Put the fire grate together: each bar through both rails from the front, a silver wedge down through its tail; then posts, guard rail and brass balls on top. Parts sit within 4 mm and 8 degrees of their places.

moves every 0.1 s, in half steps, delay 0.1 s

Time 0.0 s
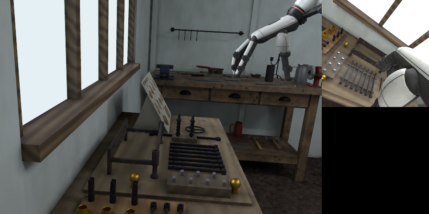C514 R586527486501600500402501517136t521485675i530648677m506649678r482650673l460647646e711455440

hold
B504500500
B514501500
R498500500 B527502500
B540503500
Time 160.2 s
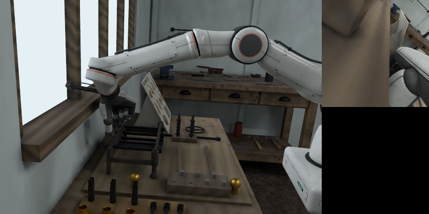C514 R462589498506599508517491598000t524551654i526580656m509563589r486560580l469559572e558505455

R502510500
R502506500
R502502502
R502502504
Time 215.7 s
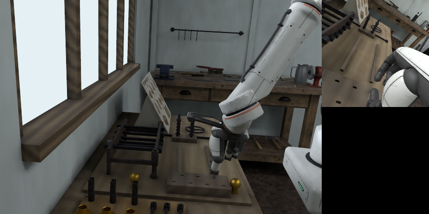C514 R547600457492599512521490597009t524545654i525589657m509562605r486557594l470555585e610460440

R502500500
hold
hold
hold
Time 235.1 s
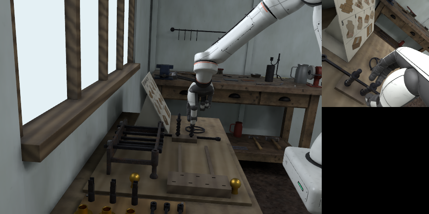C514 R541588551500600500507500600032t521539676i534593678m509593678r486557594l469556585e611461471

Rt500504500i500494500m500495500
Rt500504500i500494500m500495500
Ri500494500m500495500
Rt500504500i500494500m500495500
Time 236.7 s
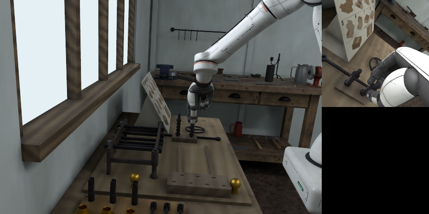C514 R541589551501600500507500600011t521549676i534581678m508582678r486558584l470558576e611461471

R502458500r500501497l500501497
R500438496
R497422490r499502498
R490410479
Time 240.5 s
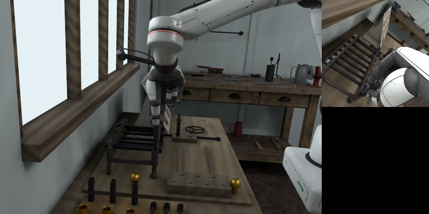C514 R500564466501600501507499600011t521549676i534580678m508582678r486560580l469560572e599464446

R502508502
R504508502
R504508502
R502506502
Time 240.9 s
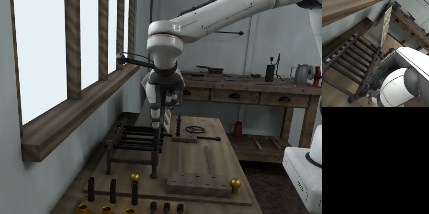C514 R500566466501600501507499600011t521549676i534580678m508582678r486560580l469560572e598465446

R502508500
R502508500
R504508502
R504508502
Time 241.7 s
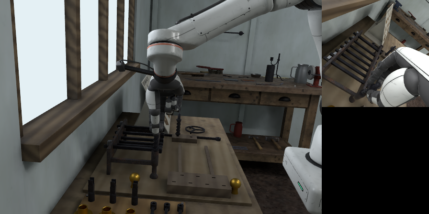C514 R500571466501600501507499600011t521549676i534581678m508582678r486560580l469560572e596465446

Rt500499500i500501500m500501500
Rt500499499i500502499m500501499
Rt501499499i500503499m500502499
Rt501498500i500503500m500503500
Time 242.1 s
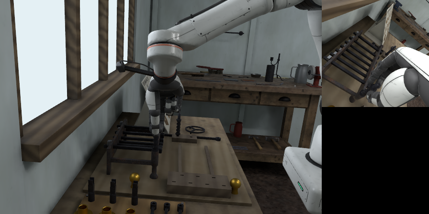C514 R500571466501600501507499600016t521546676i534582678m508584678r486560580l469560572e596466446

Rt500492501i500511500m500510500r500500504l501497503
Rt500493501r500498505l500498504
Rt500496500m500505500r501496506l501497508
Rt500499500r500498508l500499505
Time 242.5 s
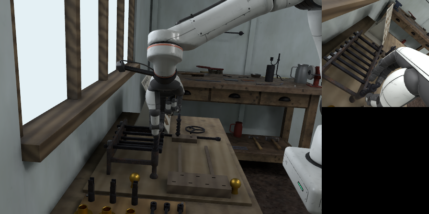C514 R500571466501600501507499600032t521540677i534593678m508594678r486559584l469557576e596466446

hold
Rm501500500r500501505l501500502
Rr500500503l501500502
Rr500500503l501500502
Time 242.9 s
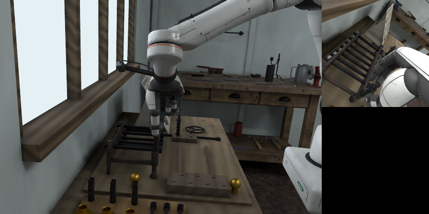C514 R500571466501600501507499600033t521539676i534594678m509593678r486557592l469556581e596466445

Rl500500503
R502488502
R502468502
R505446510
R510432519
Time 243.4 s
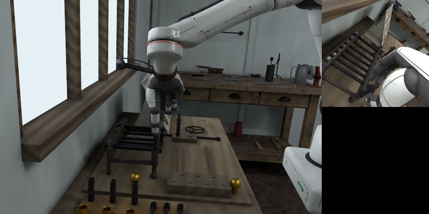C514 R500568466501600501507499600033t521539676i534594678m509593678r486557594l469556584e597465446

R514434537
R518448554
R522464574
R527480590
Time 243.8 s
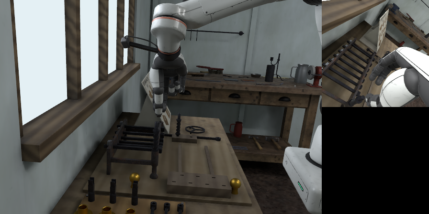C514 R503555473501600501507499600033t521539676i534594678m509593678r486557594l469556584e604462449

R532496599
R532508599
R530516597
R530524595
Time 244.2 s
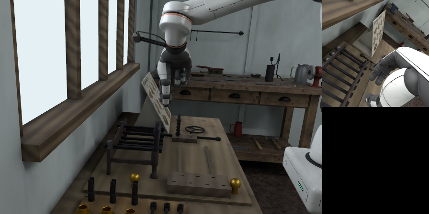C514 R509554494501600500507500600033t521539676i534594678m509593678r486557594l469556584e610459454

R532528597
R532530595
R530534595
R528538592
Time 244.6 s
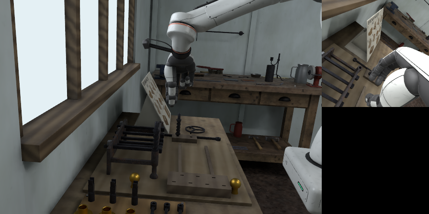C514 R515560515501600500507500600033t521539676i534594678m509593678r486557594l469556584e611459459

R527538590502500502500
R529540589
R529542589
R527542582
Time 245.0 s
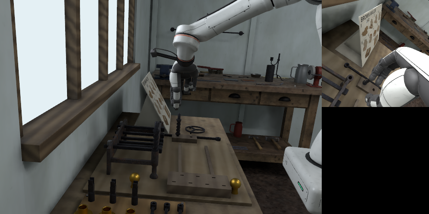C514 R521568535501600499506501600033t521539676i534594678m509593678r486557594l469556584e609460465

R521536568
R518526552
R509514529
R503506510
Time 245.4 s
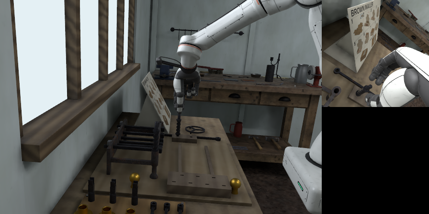C514 R526576551501600499507501600033t521539676i534594678m509593678r486557594l469556584e606463471

hold
R502500498
hold
hold
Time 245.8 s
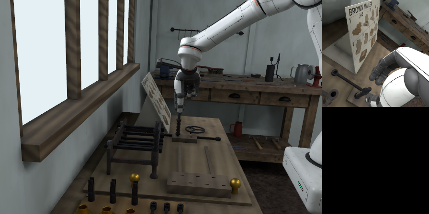C514 R526577552501600500507500600033t521539676i534594678m509593678r486557594l469556584e606463472

hold
R502498496
hold
hold
R500498500
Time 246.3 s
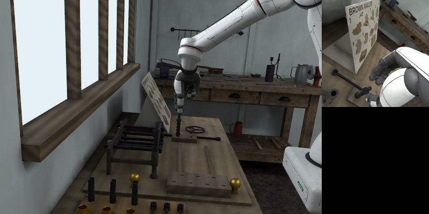C514 R526577552500600500507500600033t521539676i534594678m509593678r486557594l469556584e606463472

hold
R502500500
R502514500
R502530500
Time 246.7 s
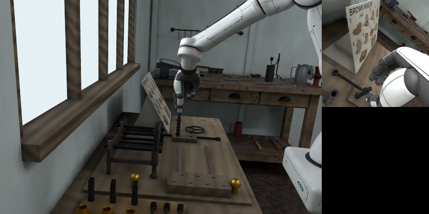C514 R526577552501600500507500600033t521539676i534594678m509593678r486557594l469556584e606463472

R502536500
R502534500
R502532498
R502528498
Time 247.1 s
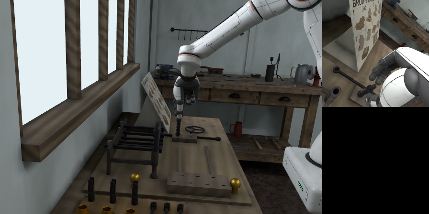C514 R526584552501600500507500600033t521539676i534594678m509593678r486557594l469556584e603465473

R502516498
hold
R502496500
Rt500503500i500498500m500497500
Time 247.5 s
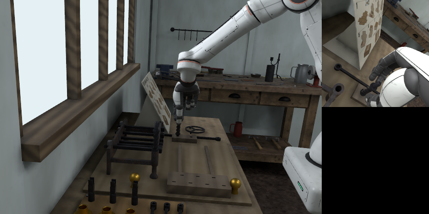C514 R526589552501600500507500600033t521539676i534594678m509593678r486557594l469556584e601466474

Rt500505500i500496500m500495500
Ri500496500m500495500
Rt500504500i500496500m500495500
Rt500504500i500496500m500495500
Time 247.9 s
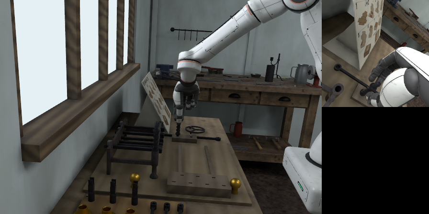C514 R526588552501600500507500600024t521544676i534590678m509588678r486557594l469556584e601466474

Rt500504500i500496500m500495500
Rt500504500i500495500m500495500
Rt500504500i500495500m500495500
Rt500499500i500495500m499500500
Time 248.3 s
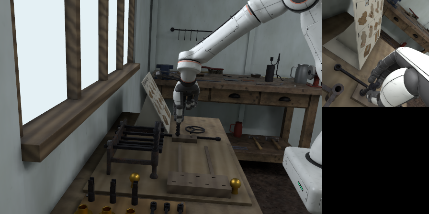C514 R526588552501600500507500600015t521547677i534585678m509583678r486557594l469556584e601466474

Rt500506498i499498499m499497498r500500499l501500499
Rt501514496i498496498m499495497r500500496l501500497
Rl501501496
Rt501511497m500495498r500500496l501501496
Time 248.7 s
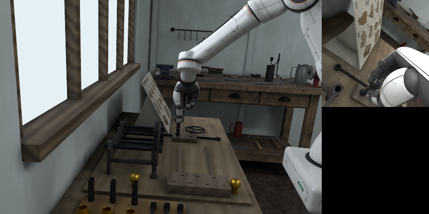C514 R526589552501600500507500600012t521550676i534584678m508582677r486557592l470556582e601466474

Ri499494498r500500496l501501497
Rr500500496l501501497
Rr500501496l500501497
Rr500501496l500501497
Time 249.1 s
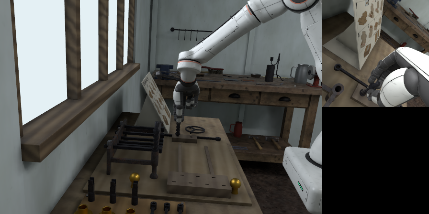C514 R526589552501600500507500600012t522550676i534584678m509581677r486557587l470558578e601466474

R502494500
R502480500r499501496l500501497
R502460498
R500442496t500512496i499493498m500494498r499501497l500501497
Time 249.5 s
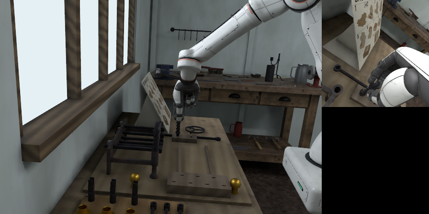C514 R526586552500600500507500600012t522550676i534584678m509581677r486558582l469559574e602465474

R493430495t500513496r500502498
R479420488t500515495i499492497m500493497
R466420479i498491497m500492497r500502499
R447432469t501515495
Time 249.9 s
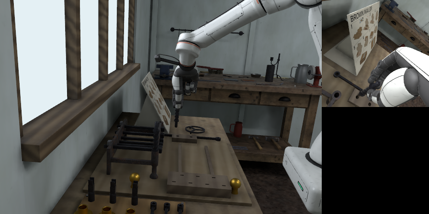C514 R522571550500600501507499600011t521550676i534584678m509581678r486560580l469560572e606463471

R434450465
R436472464500500498500
R447490469
R468504481
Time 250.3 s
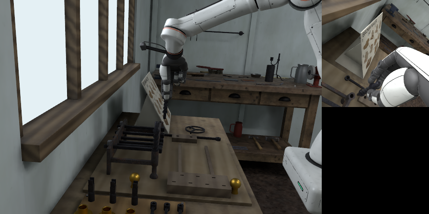C514 R509562543501600501507499600011t521550676i534584678m509581678r486561579l469560572e601464469

R485508492
R498506496
R502500498500498502500
hold
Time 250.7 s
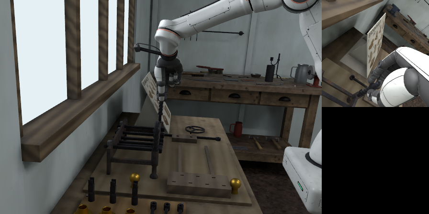C514 R505563541501600501507499600011t521550676i534584678m509581678r486561579l469560572e598466469

hold
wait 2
R502500500
R504504500502500498500
R504506500504500498500
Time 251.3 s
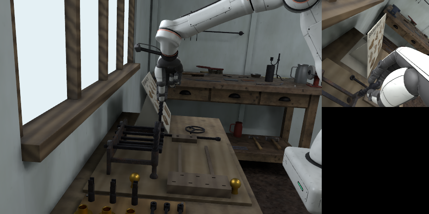C514 R505564541501600501506499600011t521550676i534584678m509581678r486561579l469560572e598466469

R502508500
R502508500
R502510500
R502508500
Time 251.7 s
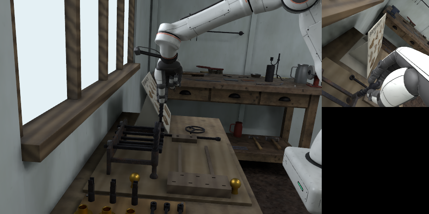C514 R506566541502600502506497600011t521550676i534584678m509581678r486561579l469560572e597467469

R502508500
R504508500
R504510500
R502508500
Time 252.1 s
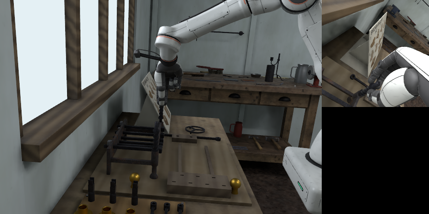C514 R506568541502600502506497600011t521550676i534584678m509581678r486561579l469560572e597467469

R502508500
R502508498
R502508498
R500504500t500507498i499496499m500496498
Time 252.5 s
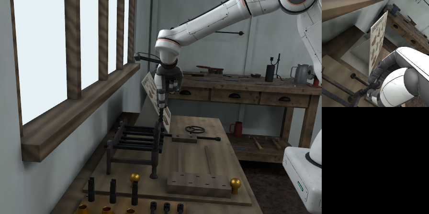C514 R506571541502600502506497600011t521550676i534584678m509581678r486561579l469560572e596467470

R502502500t499500500i500499500m500499500
R502498500t500499500i500501500m500501500
Rt500499500i500502500m500502500
Rt500499500i500502500m500503500
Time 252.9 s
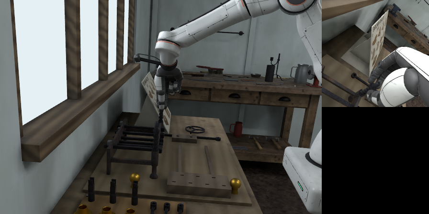C514 R506572541502600503506497600014t521548676i534585678m509582678r486561579l469560572e595468470

Rt500498500i500503500m500503500
Rt500492500i500508500m500512500r500500504l501498505
Ri500507500m500510500r500499506l500498504
Ri500504500m500506500r500495507l501497508
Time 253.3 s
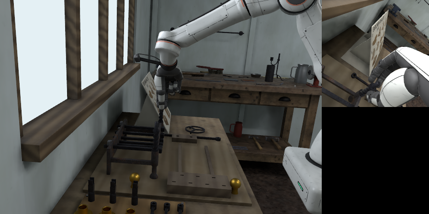C514 R506572541502600502506497600023t521545676i534590678m509588678r486561581l469559573e595468470

Rr500498507l500499505
Rr500501505l500500504
Rr500501505l500500502
Rl500500502
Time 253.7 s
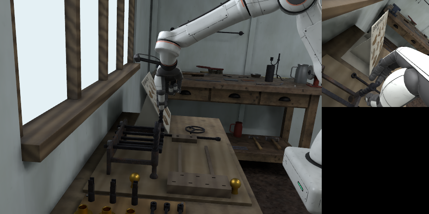C514 R506572541502600502506497600033t521540676i534594678m509594678r486558590l469557581e595468470

Rl501500502
Rr500499501l501500502
R502488500r500499501
R502468500l500499501
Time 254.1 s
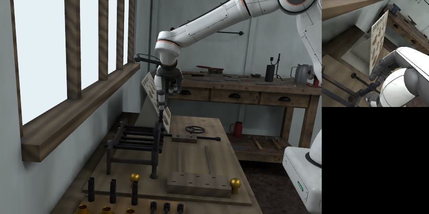C514 R506572541502600502506497600033t521540676i534594678m509594678r486557593l470557584e595468470

R502454500
R504456498
R514464495
R529472491498500504500
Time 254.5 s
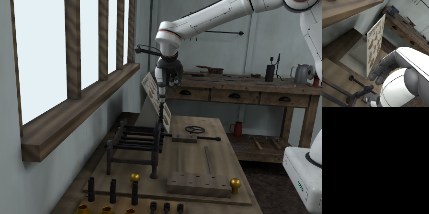C514 R506563541502600502506497600033t521540676i534594678m509594678r486557594l469556584e598466469

R551474485499500508500
R572470478499502510500
R572472478497502508500
R558480482497500506500
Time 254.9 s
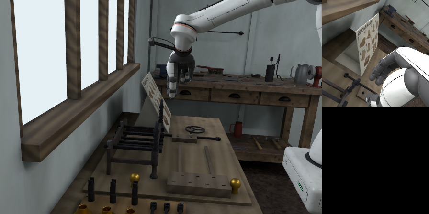C514 R518557537496600502507499600033t521540676i534594678m509594678r486557594l469556584e610460464

R533490491
R514496495
hold
R500500500500502500500
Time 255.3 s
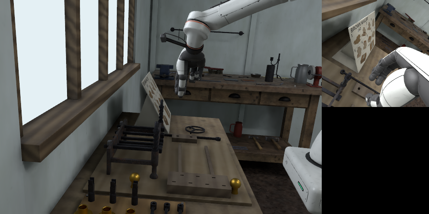C514 R524555535493600501507500600033t521540676i534594678m509594678r486557594l469556584e619457461

hold
R502498500500500500500
Rt500498501i499503501m500499499
Rt500487503i498516503m499488492
Rt500468503i496532503m498470466
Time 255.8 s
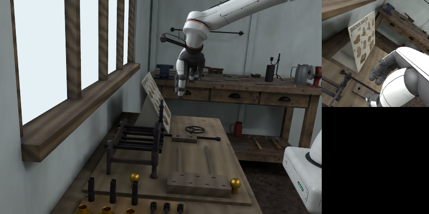C514 R524555535493600501507500600034t521539677i534595678m509594678r486557594l469556584e619457461

Rt501457499i492539499m499470443
Rt501461496i491534496m501485450
Rt500476496i492522495m502500468
Ri496510497m501500485
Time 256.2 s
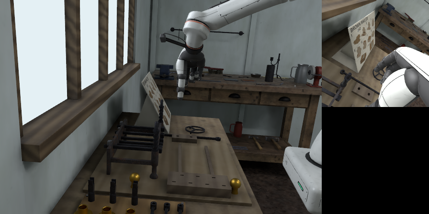C514 R524555535493600501507500600083t521495678i525638679m508561621r486557594l469556584e619457461

Rm500500492
hold
hold
hold
